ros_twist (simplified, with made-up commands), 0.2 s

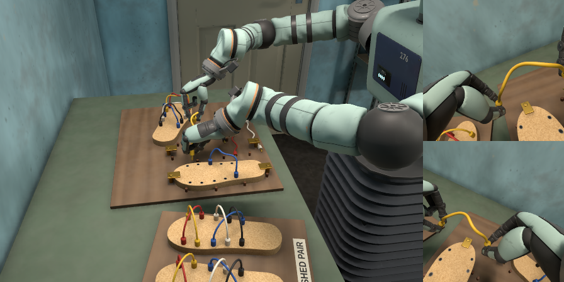R 601 -30 176, 3 38 -92, 99 -11 -2, 1, tips 13 30 104, 13 48 105, 6 38 53. L 616 75 147, 19 -37 -91, -97 -23 -10, 2, tips 12 -28 104, 14 -48 105, 5 -37 55. Base. Camera 650 758 632, -10 -82 -56, -99 12 0

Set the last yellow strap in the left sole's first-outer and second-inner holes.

right_twist: {linear: {x: -0.006, y: 0.011, z: -0.136}, angular: {x: 0.69, y: -0.04, z: -0.04}}
right_gripper: {position: 0.000}
right_thumb: {thumb_x: 0.000, thumb_y: 0.000, thumb_z: 0.000}
right_index: {index_x: 0.000, index_y: 0.000, index_z: 0.000}
right_middle: {middle_x: 0.000, middle_y: 0.000, middle_z: 0.000}
left_twist: {linear: {x: 0.008, y: -0.022, z: -0.093}, angular: {x: -0.53, y: 0.03, z: -0.11}}
left_gripper: {position: 0.000}
left_thumb: {thumb_x: 0.005, thumb_y: -0.004, thumb_z: -0.001}
left_index: {index_x: 0.000, index_y: 0.000, index_z: 0.000}
left_middle: {middle_x: 0.000, middle_y: -0.001, middle_z: -0.006}
cmd_vel: {linear: {x: 0.000, y: 0.000}, angular: {z: 0.00}}
